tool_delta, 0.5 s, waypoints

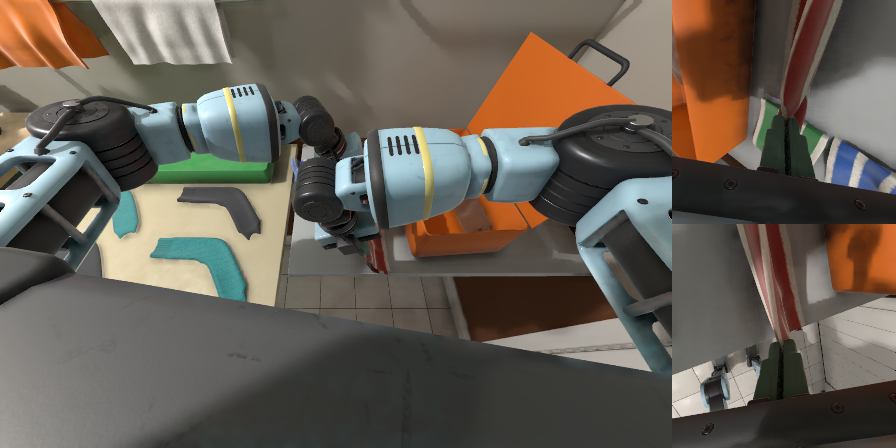R 59 435 216, 40 92 1, 92 -40 2, 2. L 55 431 428, 49 86 16, -87 49 -1, 2. Base. Head 9 57. Camera 1309, 0 84 54, 100 0 0

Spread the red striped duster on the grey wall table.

R499465509495500499498 L499539506512500498498 E500500
